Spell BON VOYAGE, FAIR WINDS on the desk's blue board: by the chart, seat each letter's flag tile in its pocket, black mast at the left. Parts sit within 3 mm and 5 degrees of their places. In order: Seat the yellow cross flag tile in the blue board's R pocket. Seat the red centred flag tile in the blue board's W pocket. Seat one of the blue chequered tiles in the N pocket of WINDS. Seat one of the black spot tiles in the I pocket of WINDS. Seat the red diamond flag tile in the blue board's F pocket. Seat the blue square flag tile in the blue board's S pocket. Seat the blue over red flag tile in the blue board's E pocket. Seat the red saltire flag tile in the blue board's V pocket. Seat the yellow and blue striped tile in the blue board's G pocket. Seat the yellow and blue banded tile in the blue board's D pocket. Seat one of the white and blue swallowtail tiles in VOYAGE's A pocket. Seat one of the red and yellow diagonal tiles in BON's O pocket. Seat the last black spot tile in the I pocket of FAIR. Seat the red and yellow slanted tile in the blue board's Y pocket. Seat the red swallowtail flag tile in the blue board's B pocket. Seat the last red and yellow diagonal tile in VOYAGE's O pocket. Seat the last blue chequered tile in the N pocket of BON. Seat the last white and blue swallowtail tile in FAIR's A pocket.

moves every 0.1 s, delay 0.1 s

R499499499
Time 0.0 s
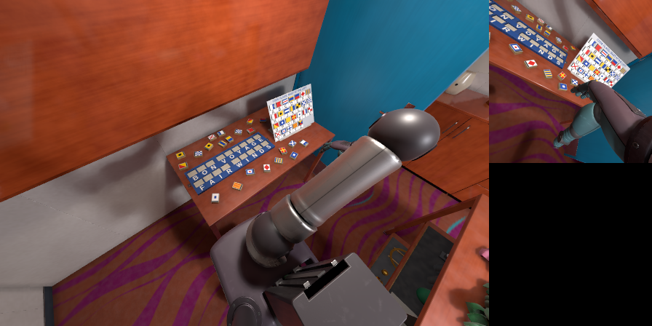C553 R605661380500600500451500587096t515488623i521606624m504606625r487607622l472604602e572555311

Rm500498500
Ri498500500m500481499r500489501l500498501
Ri496500500m500456485r500458494l502476507
Ri495500500m502444462r502436467l506446496
Rm502457456r503448447l507438468
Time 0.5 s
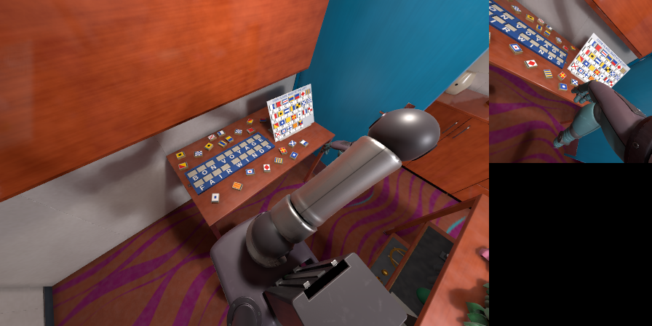C553 R605661380500600500451500587087t515488623i518605624m504574618r487579621l473590608e572554311

Ri498500500m502481468r502475456l504461454
Rl502488462
Rm500499494
Rt500501500i499499500m500500495r500501495l501500494
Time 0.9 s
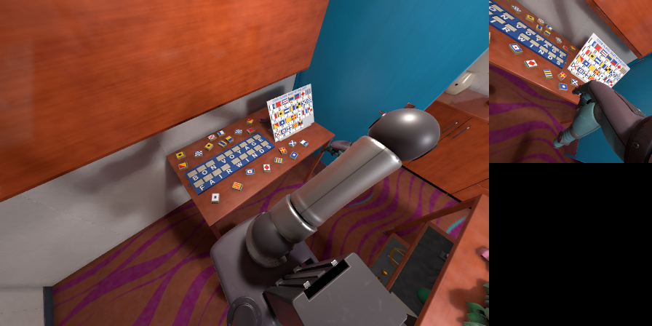C553 R605661380500600500451500587072t515488623i516605624m506544579r490539571l478539563e572554311

R498501501500501500500t500511501i499489501
R497503504500504500500t500512501l500500499
R491509513500511501500t500515501i500486501
R484517525499520502500t500507501i501494501r500500499
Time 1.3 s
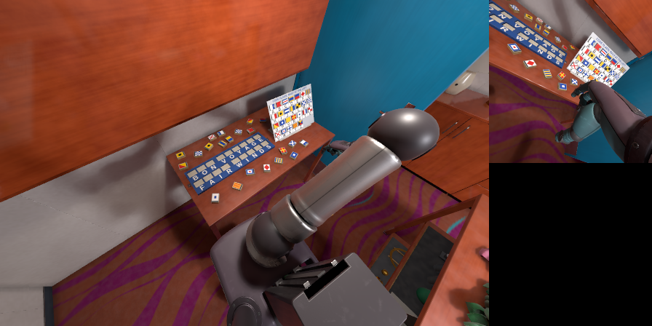C553 R604662382499600500455500589053t515500624i515593625m506544574r490540567l479539560e572555312

R477525538499530503500t500517501i501483501m500500497r500500497l500500498
R471532547499538503500t500507500i500494500m500500499r500500499l500500499
R468535552500543503500t501517499i501484499m500500498r500500498l500500498
R466537553500545504500t500495499i500506499m500500502r500500501l500500501
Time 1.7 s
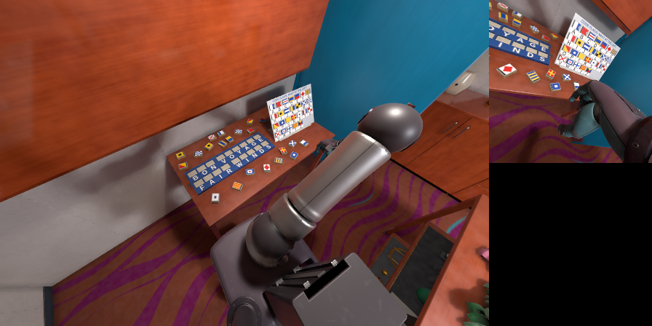C553 R597670394496600499485500599035t515512625i515581626m506544573r490540565l478539558e569556317

R466537554501546504500
R466538554501546504500t499490500i499510500
R465538554502546503500e481530547
R465538554503546503500
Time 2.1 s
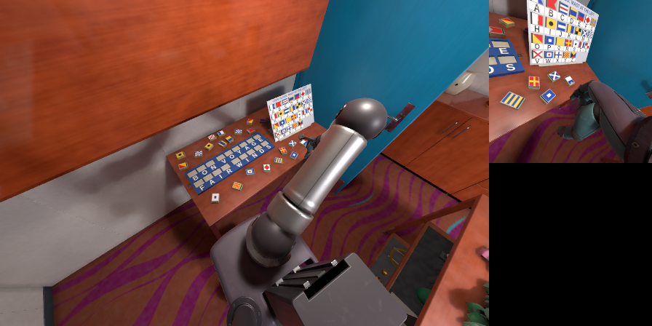C553 R586683412491600503536501593043t515507624i515587625m506544574r490540566l478539559e564561330

R465538554503546502500
R465538554503547502500
R466538551503544502500
R467539547503541502500
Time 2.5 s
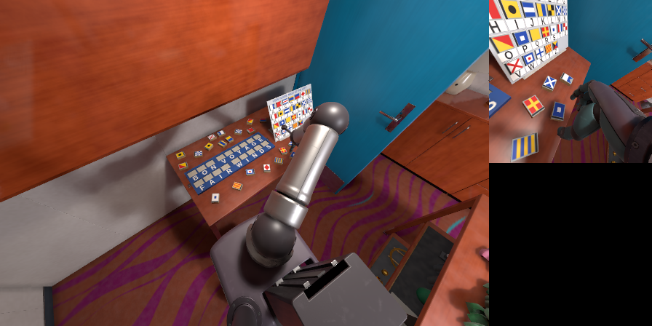C553 R575696430491599511578500563044t515506625i515587626m506544574r490540566l478539559e557574346

R474536536503532501500
R481531523502522500500
R490522512501512500500
R495515504
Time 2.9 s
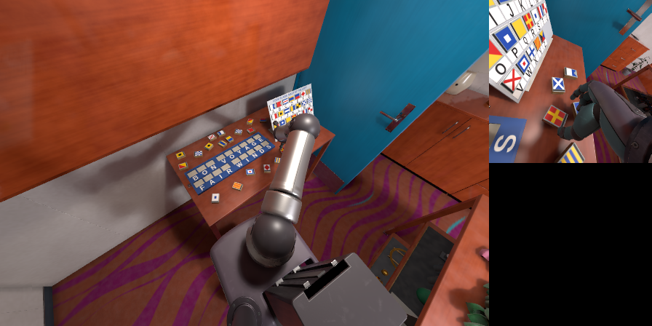C553 R568707442494599516595500532044t515506625i515587626m506544574r490540566l478539559e548593358

R499509501501502500500
hold
hold
hold
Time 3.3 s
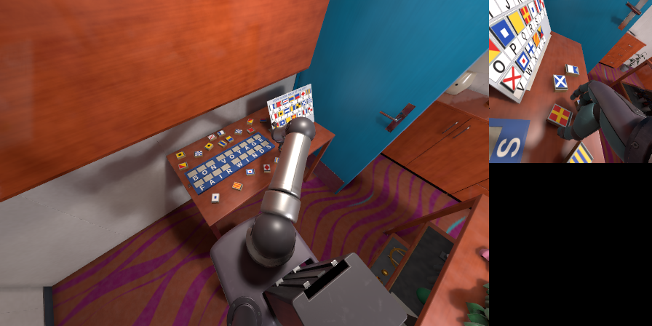C553 R567711443495599516596500529044t515506625i515587626m506544574r490540566l478539559e546598360

hold
hold
hold
R499498498
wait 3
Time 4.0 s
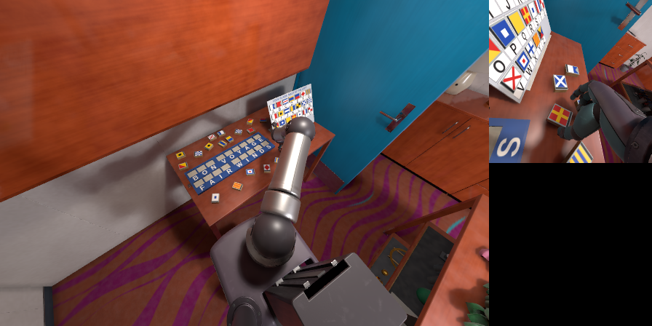C553 R567711443495598517596500530044t515506625i515587626m506544574r490540566l478539559e546598360

R499499499t500501500i500499500
R497502500t500512500i500489500
R494507501
R494513501t500510500i500489500
R495517501t500508500
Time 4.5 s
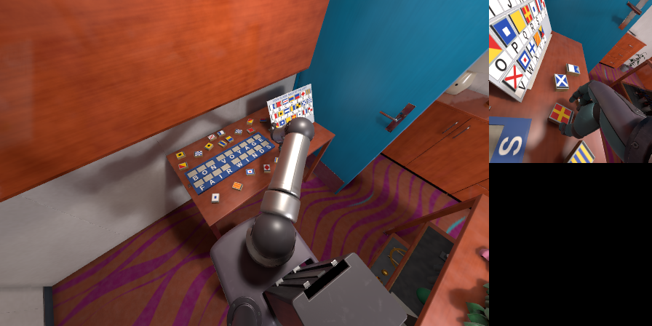C553 R566712443495598517596500530029t515516625i515578626m506544574r490540566l478539559e545598361

R498515500t500502500i500494500
R499511499t500502500i500496500
Rl501500500
Rt501507499i501493499m500500498r500500499l501500499
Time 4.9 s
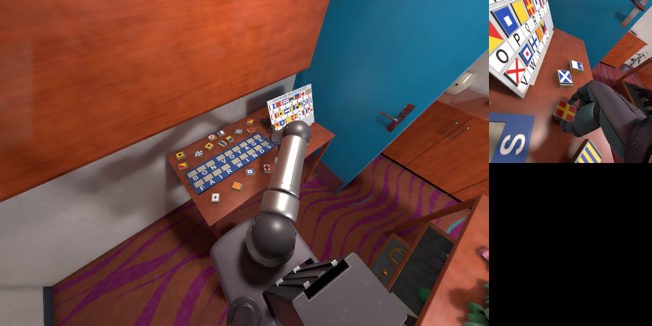C553 R565717443495598517596500529023t515520625i515572626m506544574r490540566l478539559e544603362

R499502499t501508498i501492498m500500497r500500497l501500498
Rt500501500i499499500m500500501r500500501l500500501
Rm500500502r500500501l500500501
hold
Rt500499500i500501500
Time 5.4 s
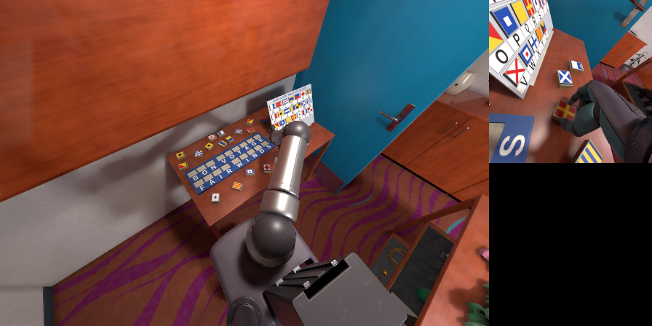C553 R565717444495598517596499529020t515522624i515571625m506543574r490540566l479539559e544603362

hold
Rt500487500i500514500
R499501498t500479500i500521500
R499499498t500483500i500521499
R500496499t500493500i500507500
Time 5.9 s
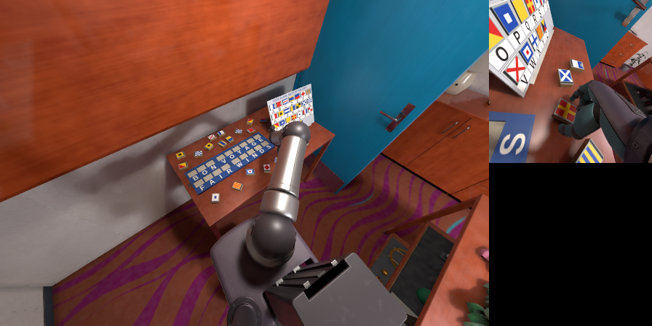C553 R565718443495599517596500530042t515508625i515587625m506544574r490540566l479539559e544604362

R500493499t500501500i500498500
R500489499
R500486499i500497500
R500485499
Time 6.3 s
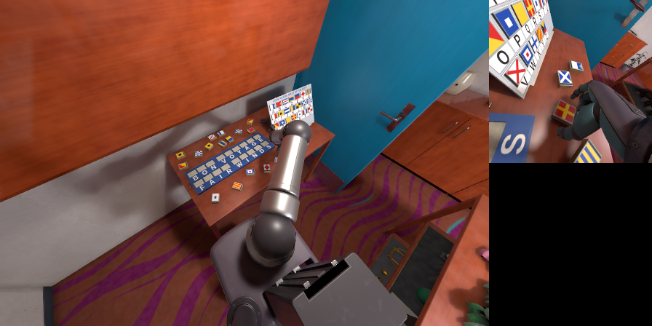C553 R565715443495598517596500530045t515506625i515588625m506544574r490540566l479539559e545601362

R500489498
R500492499
hold
hold
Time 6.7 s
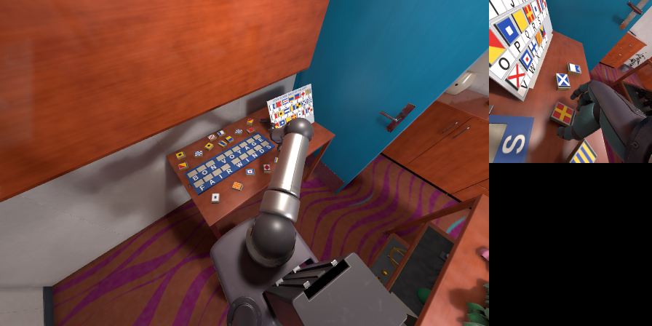C553 R565712443495598517596500530045t515506625i515588625m506544574r490540566l479539559e545599361

hold
R499502499t500504500i500493500
R500506499t500510500i500487500
R500512499t500510500i500488500
R500515499t500510500i500489500
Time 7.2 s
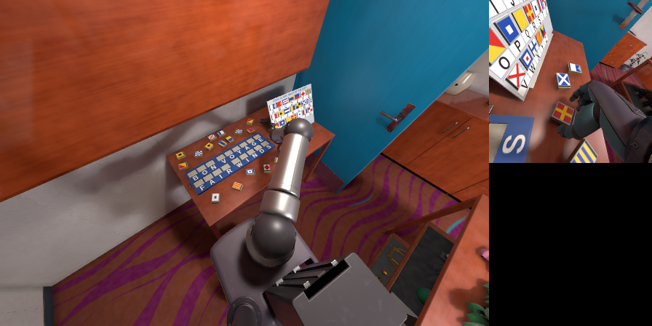C553 R565714443495598517596500530032t515514625i515577625m506544574r490540566l479539559e545601361

R499513499t500509500i500495500
R499509499t500499500i500498500
Rt501504499i501493499m500500498r500500499l500500499
R499503499500499500500t501503499i501492499m500500497r500500497l500500498
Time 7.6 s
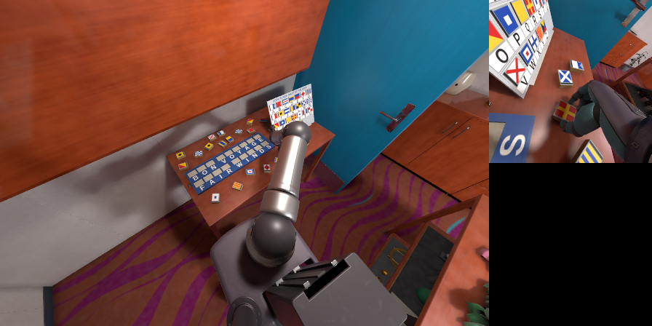C553 R565717444495598517596500529025t515519625i515573625m506544574r490540566l479539559e544603362

Rt501507499i501490499m500500497l501500497
Rt500509499i500490499m500500497r500500497
Rt501511498i501489498m500500497r500500497l501501498
Rt500513498i501487497m500500497l500500498
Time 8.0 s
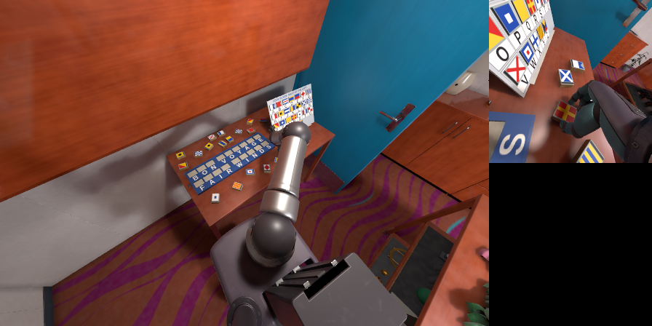C553 R565718444495599516595500530024t515518624i515571626m506544570r490540563l479539556e544604362

Rt501514498i502486497m500500497r500500497l500500498
Rt500512498i501487497m500500497l500501498
R500496499i501488497m500500497r500501497l501501498
R500490499t500510499i501489498m500500497l500501498
R497480498500501500500i502490498m500500497r500501498l500501498
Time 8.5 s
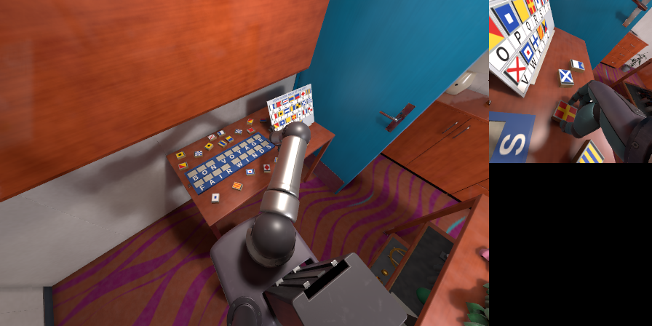C553 R565718444495599516595500530023t515519624i515570625m506544566r490540559l479540553e544604362

R491469496500503500500t501509498i502491498m500501498r500501498
R478464491499508500500t501508499i501492499
R461465485499514500500t501507499i501493499m500501500r500502500
R444472480498519499500t501510499i501492499m500500501l500500501
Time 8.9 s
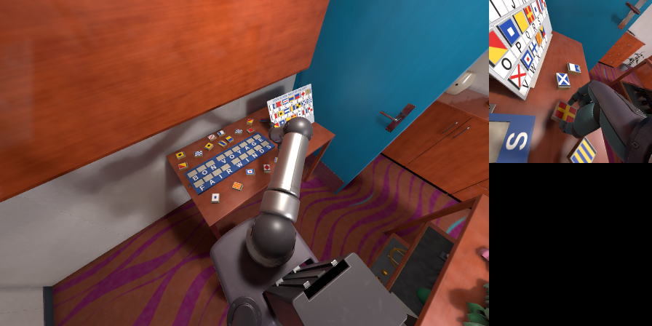C553 R563710443495599517596500527024t515518624i515570625m506544563r490541557l478541552e544597361

R432481476498523499500t499499501i499507501m500499510r500498509l501498507
R428488474497524499500t499497501r500498508e455494508
R446494479497518500500
R469497487l500500502
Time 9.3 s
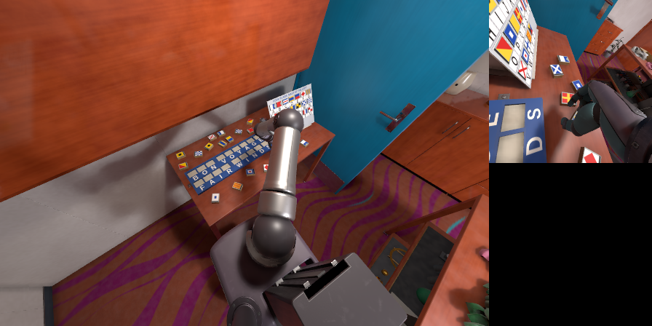C553 R543702436500599515600500504017t515524624i515569626m506543571r490540563l479539557e533591362

R489498494499504500500m500500502r500500501l500500501
R498499498l500500501
hold
R500499499t500499500i500501500
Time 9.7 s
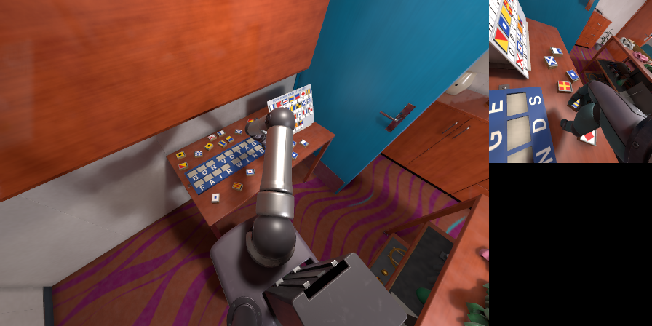C553 R536702433501599514600499495020t515522625i515572626m506543574r490540566l479539559e528590363

R502500499500499500500t500487500i500513500
R505500499499497500500t500484500i500516500
R516501501498492500500
R529503503496485500500
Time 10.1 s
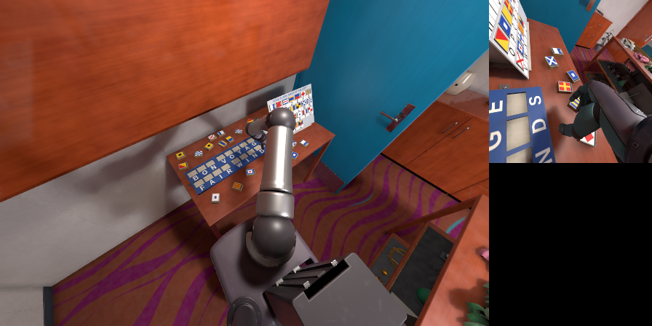C553 R537702433501599513600499497039t515510625i515584626m506543574r490540566l479539559e528590363

R544506505494478500500
R555509507492472499500
R557512507492471499500
R552515506493473498500
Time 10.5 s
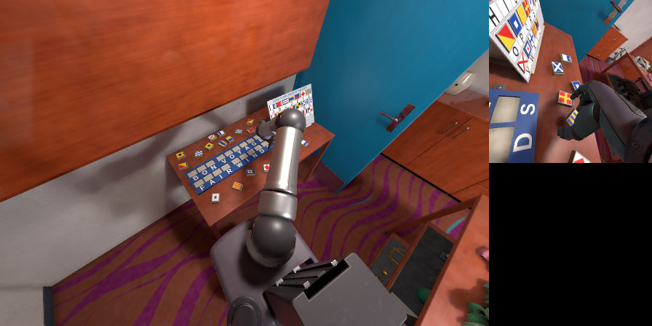C553 R551704435499600506598500522044t515506625i515588626m506543574r490540566l479539559e536590362

R538516504496479499500
R523516502498487499500
R511513501
R504510499
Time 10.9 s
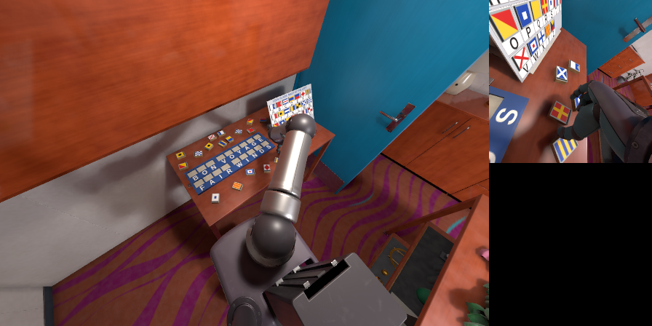C553 R563710436500600500590500544044t515506625i515588626m506543574r490540566l479539559e545595360

R501506499500499500500
hold
hold
hold
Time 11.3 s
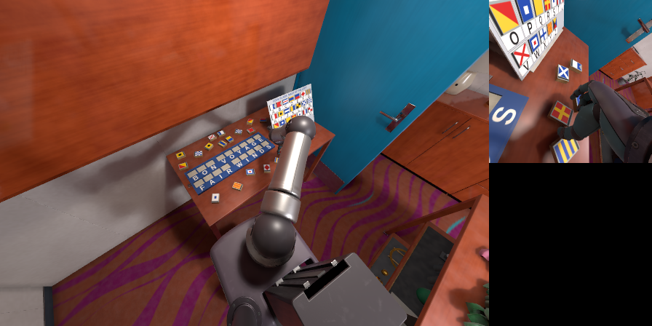C553 R564712436500600500590500544044t515506625i515588626m506543574r490540566l479539559e546596360

R499503499t500501500
R499507499500499499500t500511500i500490500
R499512499
R499514499t500510500i500490500
R499513499t500509500i500494500
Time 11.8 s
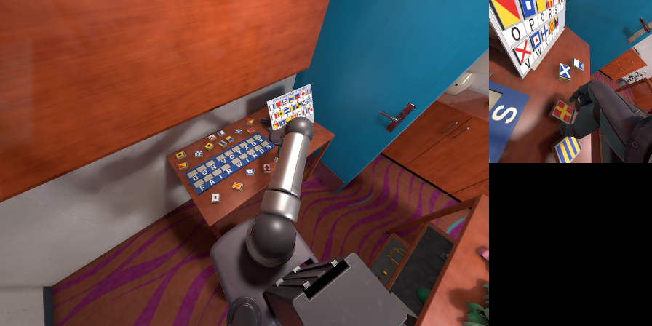C553 R564715436500600500589500545031t515515625i515579626m506543574r490540566l479539559e545598361

R500510499t500503500i500494500
Rt500502500i500495500
Ri500496499
Rt501507499i501493499m500500498r500500499l500500499
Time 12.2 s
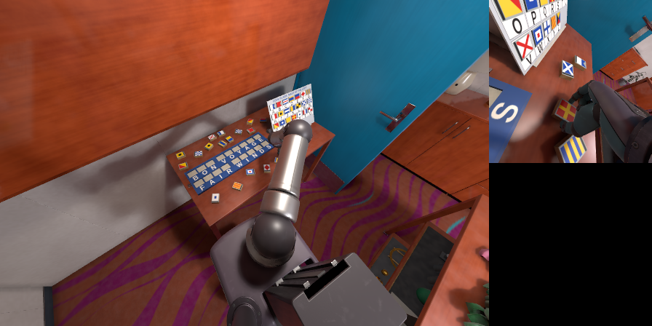C553 R564718437500600500589500545025t515519625i515574626m506543574r490540566l479539559e545601361

Rt501512498i501489498m500500497r500500497l500500497
Rt501514497i501488497m500500497
Rt501515497i501486497m500500497r500500497
Rm500500497r500500497l501501498
Rm500500497l501501498
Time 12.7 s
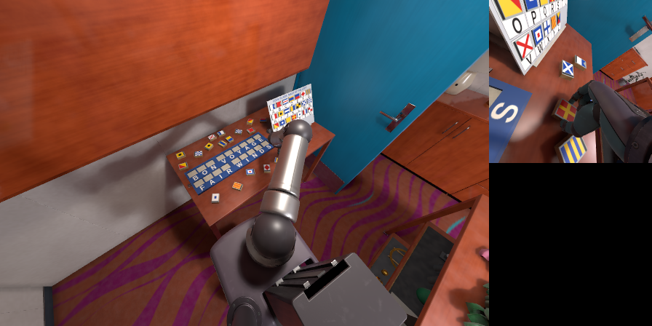C553 R564718436500600500589500545022t515521624i515572625m506543571r491540562l479539556e545601362

R499495499t501513497m500500497r500500497l501501498
R499488499m500500497r500500497l500500498
R498479502500501500500
R495470508500504500500t500514497m500500497r499501497l500500498
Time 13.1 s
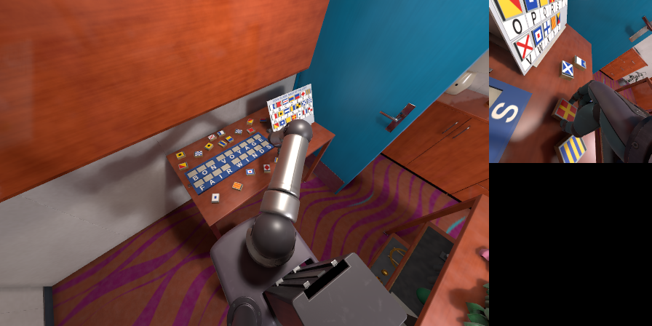C553 R563716436500600500589500545022t515521624i514572625m506543567r491540559l479540554e545599361

R482469513499509500500
R463474517499517499500
R443483511498523499500m500501498r500501499l500501499
R429493499497527499500
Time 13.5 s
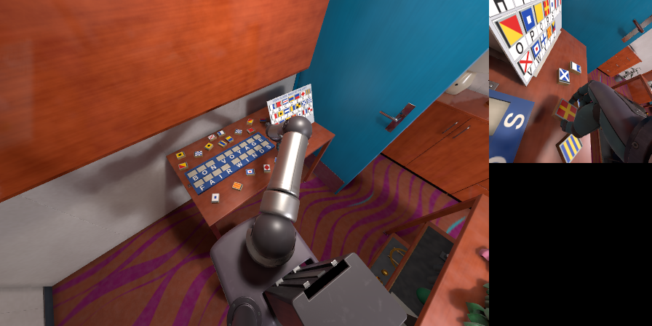C553 R556707441501600499594500534022t514521624i514572625m506543564r490541557l479540552e538599363

R423498486497527500500
R422501476497527500500m500501499r500502499
R422502470498526500500
R423502466498526500500e456512505
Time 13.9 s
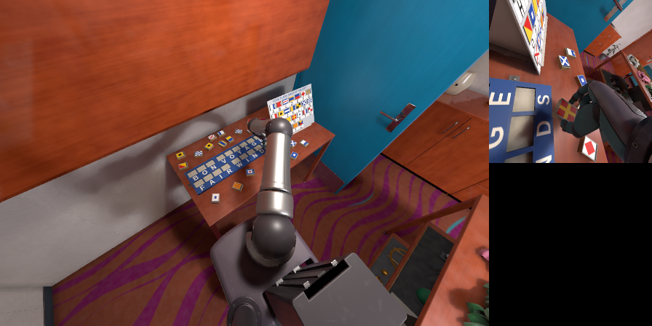C553 R532707437500600496600500504023t514521624i514572625m506545563r490543556l478541551e524604366

R424501465498525500500e456510502
R425500463497525500500
R426500462497526501500
R427499461497526501500
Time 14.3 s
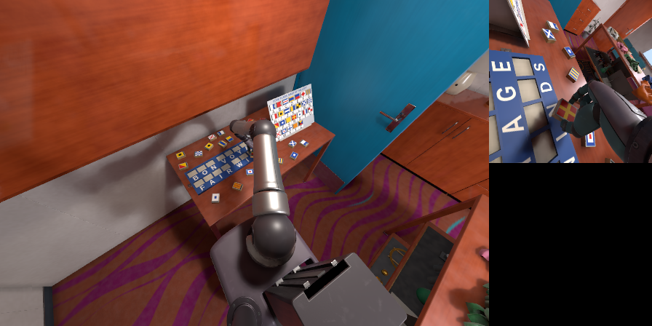C553 R510707427499600494598500478023t514521624i514572625m506545562r490543556l478541551e513606367

R427498462498527501500
R427498462498529501500
R431498467498530502500
R437500473497532502500
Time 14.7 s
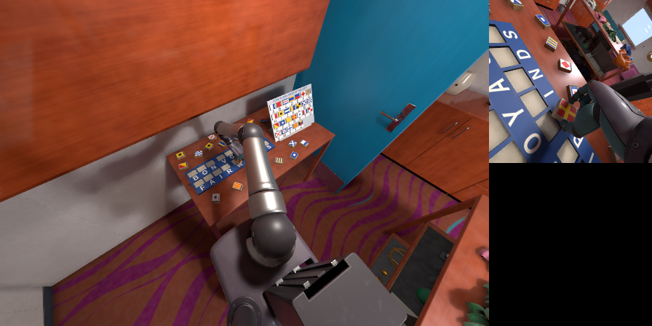C553 R483707413496600493584500446023t514521624i514572625m506545562r490543556l478541551e500612365

R451504482497528502500
R469508491498521502500
R485511497499513502500
R495510500
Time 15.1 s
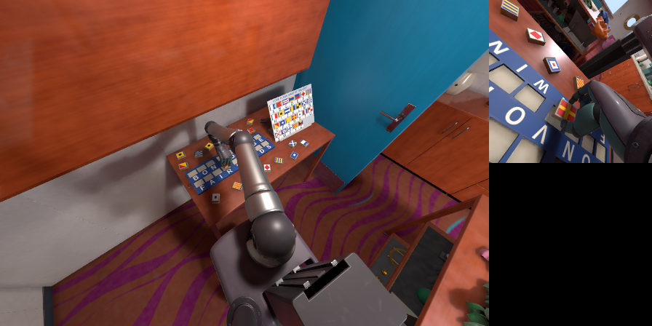C553 R467708407492599492565499424023t514521624i514572625m506545562r490543556l478541551e494621364

R500508500
hold
hold
hold
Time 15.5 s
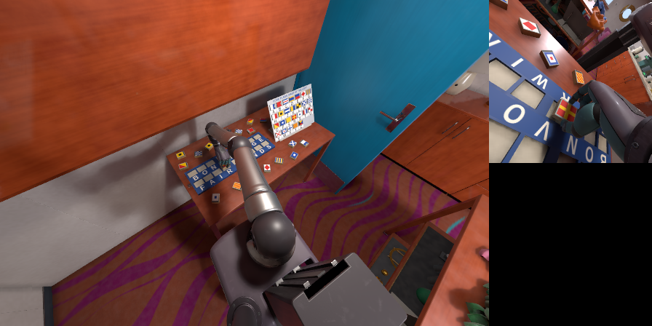C553 R466711407491599492562499421023t514521624i514572625m506545562r490543556l478541551e493624363

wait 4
R502499499
hold
hold
hold
R501494499
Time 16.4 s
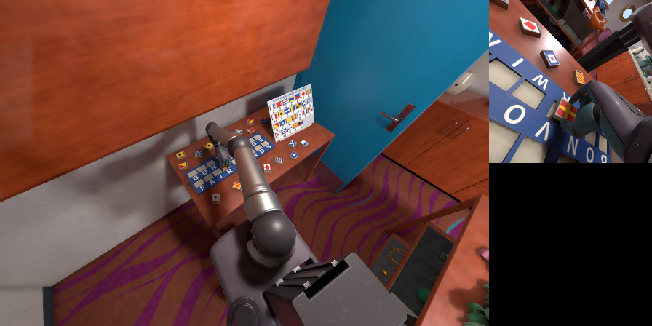C553 R466711408491599492562500421023t514521624i514572625m506545562r490543556l478541551e493623363

R500489499500500499500
R500484498502500497500
R499483498505500494500
R499491497508500489500
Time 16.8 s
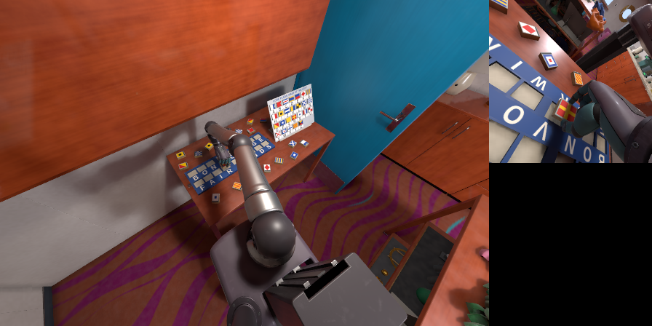C553 R466707407493600494562499421023t514521624i514572625m506545562r490543556l478541551e494619364

R499500497511500485500
R498509497510500486500
R498512498508500489500
R500513498
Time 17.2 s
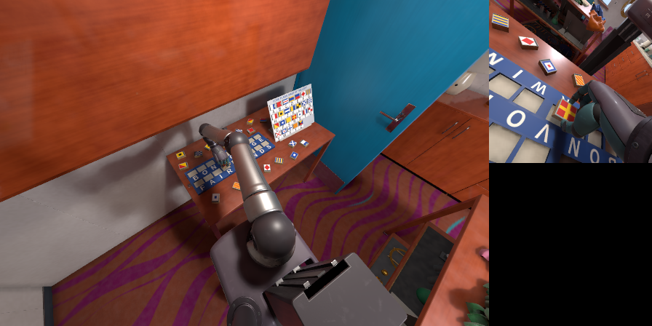C553 R466708407507600504562499421023t514521624i514572625m506545562r490543556l478541551e491617363

R500511498
hold
R501502499
hold
